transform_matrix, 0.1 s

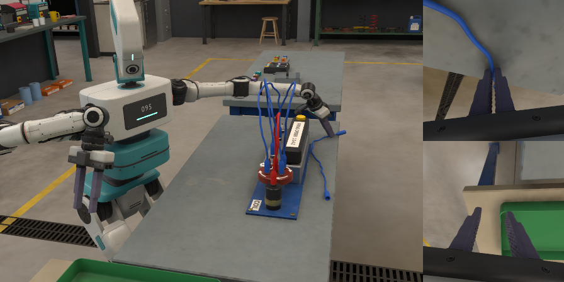R 375 -438 163, 10 -36 -93, 97 26 0, 44. L 485 799 16, 25 44 -86, -86 51 0, 6. Base. Camera 1429 -1024 826, -63 67 -38, 74 67 -4
right matrix: -0.238 0.966 0.097 0.375 0.895 0.257 -0.364 -0.438 -0.377 0.000 -0.926 0.163; gripper: 0.044
left matrix: -0.437 -0.863 0.254 0.485 -0.745 0.505 0.436 0.799 -0.504 0.001 -0.864 0.016; gripper: 0.006
base: 0.000 0.000 0.000

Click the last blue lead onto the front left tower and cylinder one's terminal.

right matrix: -0.238 0.966 0.097 0.375 0.895 0.257 -0.365 -0.437 -0.377 0.000 -0.926 0.163
left matrix: -0.418 -0.876 0.241 0.483 -0.766 0.483 0.425 0.798 -0.489 -0.007 -0.872 0.027; gripper: 0.001
